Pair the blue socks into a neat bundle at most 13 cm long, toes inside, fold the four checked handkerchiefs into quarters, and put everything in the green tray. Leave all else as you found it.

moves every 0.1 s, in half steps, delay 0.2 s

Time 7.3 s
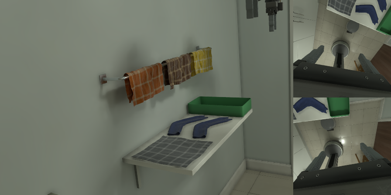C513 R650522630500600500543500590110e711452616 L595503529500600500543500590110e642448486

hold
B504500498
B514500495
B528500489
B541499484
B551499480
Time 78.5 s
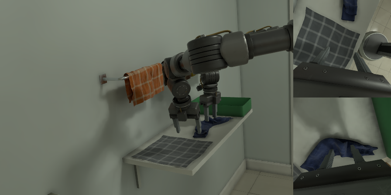C513 R567622619496600505574500567052e627533617 L533607546513594531593500462076e544523470

R501512498
hold
hold
R500500500
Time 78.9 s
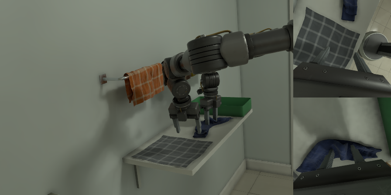C513 R567625618496600505574500567052e627535616 L533607546513594531593500462076e544523470

hold
hold
R500502500
R500504500
R500506500
R500508500
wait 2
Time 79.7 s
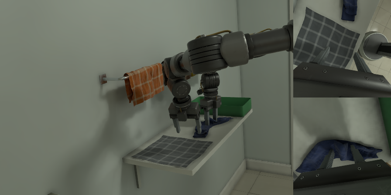C513 R567626618496600505574500567052e627536615 L533607546513594531593500462076e544523470

hold
hold
R500508500500500500492
hold
R500506500
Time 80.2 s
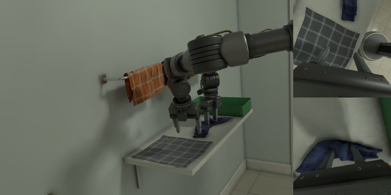C513 R567626618496600505574500567052e626536615 L533607546513594531593500462076e544523470

hold
R502506501500500500492
R502508501
hold
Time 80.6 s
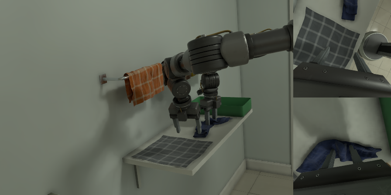C513 R567626618496600505574500567036e626536615 L533607546513594531593500462076e544523470

R502506501
R502506501500500500493
R502508501
hold
hold
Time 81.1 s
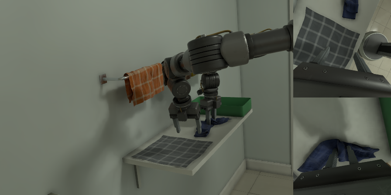C513 R567626618496600505574500567029e627536616 L533607546513594531593500462076e544523470

R502506501500500500492
hold
R502508501
hold
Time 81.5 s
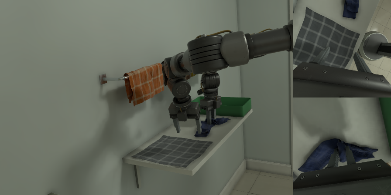C513 R567626618495600505574500568021e627536616 L533607546513594531593500462076e544523470

R500508500500500500493
hold
R500506500
hold
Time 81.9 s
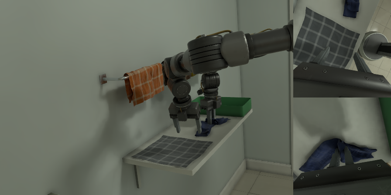C513 R567626618495600505574500568015e627536616 L533607546513594531593500462076e544523470

R502508501500500500494
hold
hold
hold
R500506500498502499495
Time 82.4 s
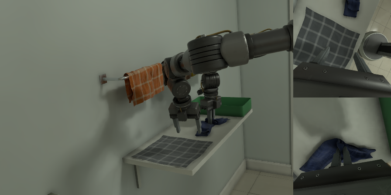C513 R567626618495600505574500568008e627536616 L533607546513594531593500462076e544523470

hold
R500508500500500500500
hold
hold
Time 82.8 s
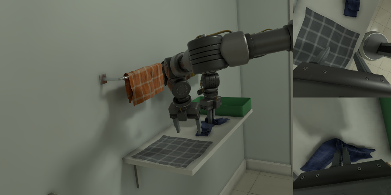C513 R567626618496600505574500567006e627536615 L533607546513594531593500462076e544523470

hold
R498496499
R498484496
R496466495500498500500
R496450492502496501500
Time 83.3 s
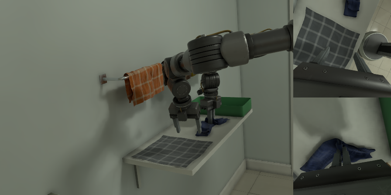C513 R567625618496600505574500567006e627535616 L533607546513594531593500462076e544523470

R497438490
R500434490500498503500
R499432494500496503500
R501430496502496501500e506450519
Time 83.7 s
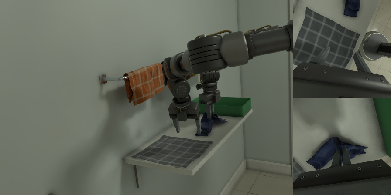C513 R566616616495600506573500569006e627530619 L533607546513594531593500462076e544523470

R504428498503496502500e505436521
R505426496505494504500e506428522
R507426498502494504500e512424521
R508428499502494504500e514424518
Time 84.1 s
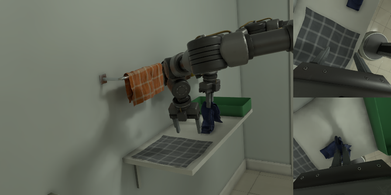C513 R567600616492599508570500571006e629516625 L533607546513594531593500462076e544523470

R508428499502494504500e515424513
R510434497505494504500e514426505
R511436498505494504500e515436506
R511442498502494504500e517444507
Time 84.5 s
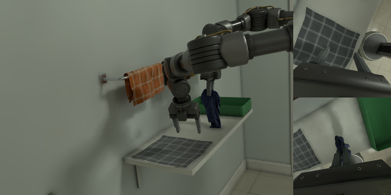C513 R568585615489599510567501574006e632501627 L533607546513594531593500462076e544523470

R516444505502494504500e523442512
R524446518504494505500e530446520
R533444529504492505500
R539446538502492504500e549454538
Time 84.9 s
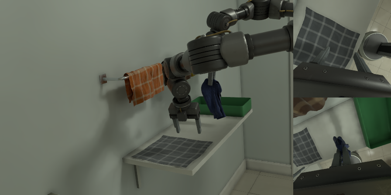C513 R570575615486598512565500576006e635492629 L533607546513594531593500462076e544523470

R544452545502494504500e556450538
R548460550503494502500e559456538
R548470550505492504500
R545478550502492504500
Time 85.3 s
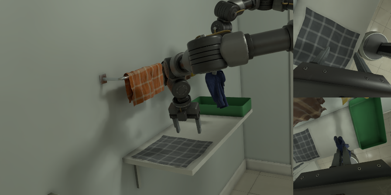C513 R579563624481597513561501580006e648479638 L533607546513594531593500462076e544523470

R544490549
R544496549498498499500
R544500549500498497500
R542500548500496497500
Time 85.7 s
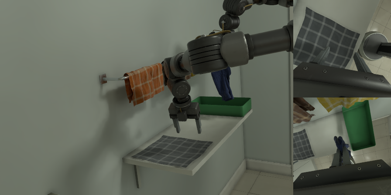C513 R588559634479597514557501582006e659478647 L533607546513594531593500462076e544523470

R544502549500496497500e547498527
R544502552
R544502555498498496500
R544502555
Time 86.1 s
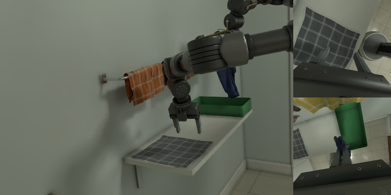C513 R596559643480597513556500583006e666478651 L533607546513594531593500462076e544523470

R540502551498498499500
R535504543498498499500
R526502532
R516502522
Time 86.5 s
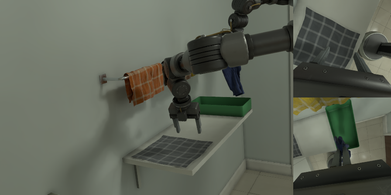C513 R606560655482598511555500584006e678480658 L533607546513594531593500462076e544523470

R507500510
hold
hold
hold
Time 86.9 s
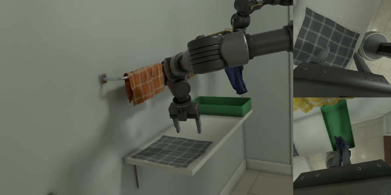C513 R609560659482598511555500584006e680481659 L533607546513594531593500462076e544523470

hold
hold
hold
hold
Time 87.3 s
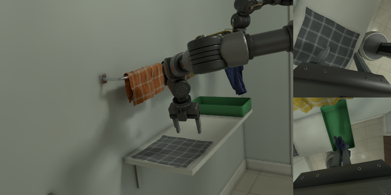C513 R609560659482598511555500584006e680481659 L533607546513594531593500462076e544523470

hold
hold
hold
hold
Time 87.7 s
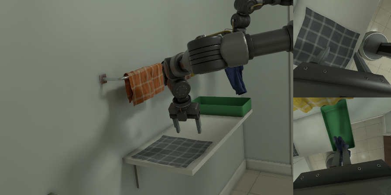C513 R609560659482598511555500584006e680481659 L533607546513594531593500462076e544523470

hold
hold
hold
R504502505502498501500
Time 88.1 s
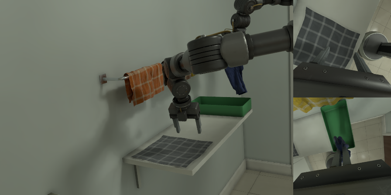C513 R609560659482598511555500584006e680481659 L533607546513594531593500462076e544523470

R506504509502498504500
R511510515504500508500
R514512518506500509500e529506511
R516516519507500510500
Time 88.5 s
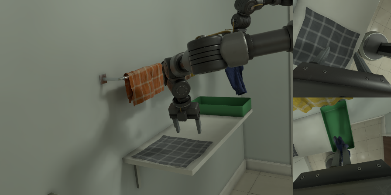C513 R610561660480597512554500584006e683482660 L533607546513594531593500462076e544523470

R513518519509498511500
R511522518508498513500
R510522517506498512500
R508524516504500508500
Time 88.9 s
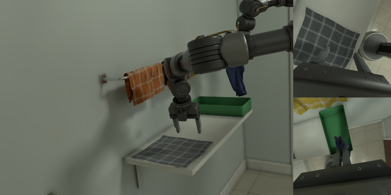C513 R612565664473595517554500584006e690485663 L533607546513594531593500462076e544523470

R508526513
R506528509502500501500
R505530506
R505534506
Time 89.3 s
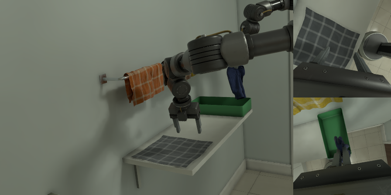C513 R614569667469593520554500584006e693488665 L533607546513594531593500462076e544523470

R505532506
R502532504
R498530499
R494528491e486508499
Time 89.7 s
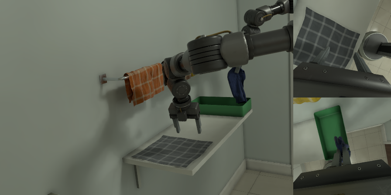C513 R615577668469593520554500584006e693493666 L533607546513594531593500462076e544523470

R491526486
R490524483503498500500
R491524481504500498500
R490522483505500496500
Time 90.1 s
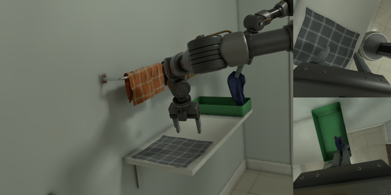C513 R614582667469593520554500584006e690495666 L533607546513594531593500462076e544523470

R487520481506500495500
R488518479508500496500
R486516478508498496500
R486516478508498496500
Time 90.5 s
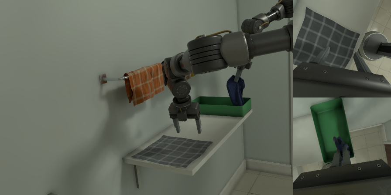C513 R611587663471593524554495584006e682497664 L533607546513594531593500462076e544523470

R486518478506500495500
R486518478506500495500
R486518478505500496500
R486518478504500498500e470524490
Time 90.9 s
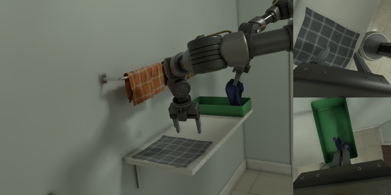C513 R609591658474592529553489584006e673498661 L533607546513594531593500462076e544523470

R486520478504500498500e471528492
R488520479e473520490
R487518481
R486520478501498498500
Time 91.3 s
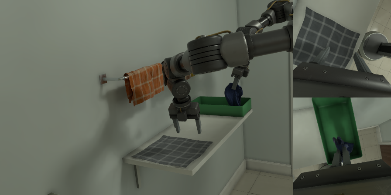C513 R606595654476592532553485583006e667502659 L533607546513594531593500462076e544523470

R486520478
R488520479503500500500
R490518480503500500500
R489518482
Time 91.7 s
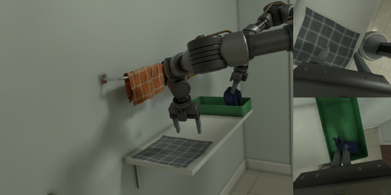C513 R603599650477592532553484583006e662505657 L533607546513594531593500462076e544523470

R489514485
R492512487
R496508492
R500504497501500498500
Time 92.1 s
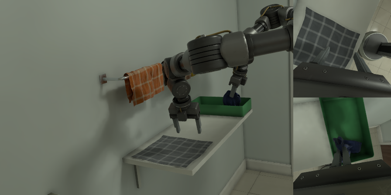C513 R601602646477591533553483583006e658507655 L533607546513594531593500462076e544523470

hold
R500498500
hold
hold
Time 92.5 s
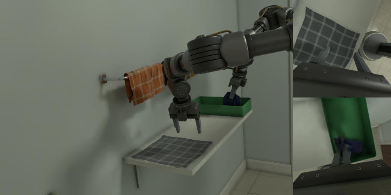C513 R600603645478591534553482583006e657508654 L533607546513594531593500462076e544523470

hold
R502502501498500503500
R502506501492500507500
R504512505486500509500
R505514506483498510500
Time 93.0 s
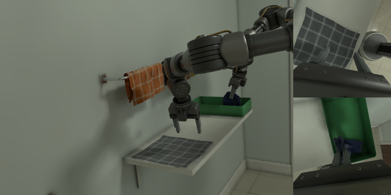C513 R600603645476592533553484583006e659508655 L533607546513594531593500462076e544523470

R507516508479498512500
R509516509478500514500
R509512511475500514500e565516533
R511512513475498511500
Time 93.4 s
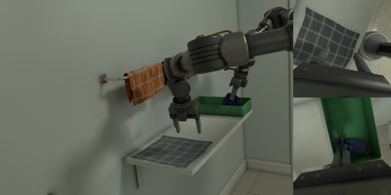C513 R601606647470593521554499584006e670513661 L533607546513594531593500462076e544523470

R509510514475498511500
R511508515475498511500
R514508515475498511500
R515508516476498510500
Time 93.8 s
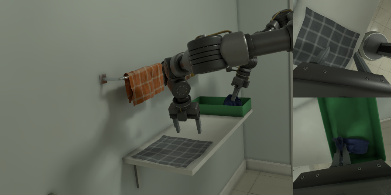C513 R603609650462592504553518583006e682516666 L533607546513594531593500462076e544523470

R513508517476500510500
R513508517477500511500
R511510515479500512500
R513510517482500511500
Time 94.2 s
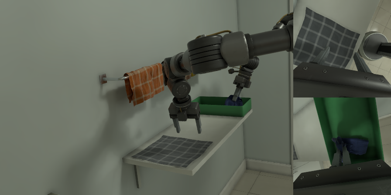C513 R606610653456589488550535579006e693520668 L533607546513594531593500462076e544523470

R513510517482500511500
R512510514482500511500
R512510511485500511500
R510508510487500511500
